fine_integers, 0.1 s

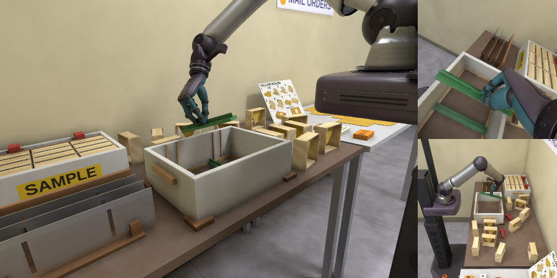R 425 265 983, -27 -17 -95, -2 98 -17, 0, tips 15 39 124, 24 51 126, 6 52 125, -10 43 56, -22 41 51. Base. Camera -129 680 1145, 75 -59 -31, -63 -78 -5
42476,26521,98253,-61,-28531,2509,0,1457,3892,12411,2374,5065,12583,629,5209,12487,-968,4293,5576,-2194,4149,5100,0,0,0

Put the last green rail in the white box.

40131,29123,97234,550,-28444,2531,1,1835,6153,11429,2033,3922,12157,518,4427,12094,-981,4230,5589,-2142,4107,5186,1,3,0
